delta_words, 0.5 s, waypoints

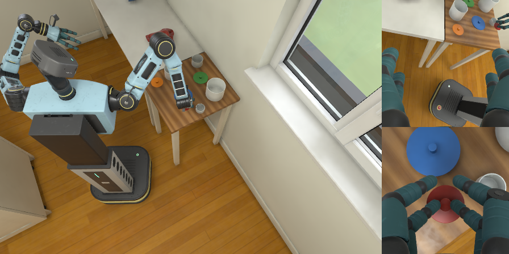R 15 1232 757, 6 85 52, 99 0 -12, 18, tips 19 -17 131, 19 17 131, -19 14 130, -19 -14 130. L -576 990 974, 77 63 15, 45 -35 -82, 112, tips 19 66 131, 19 -66 131, -19 -66 131, -19 66 131. Base. Camera 2125, 3 90 43, 100 -4 0

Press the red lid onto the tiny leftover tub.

R right 58 down 12 near 8 cw 11t500500500i500500500m500490496r500511495 L right 1 tipaway 0 B500500500
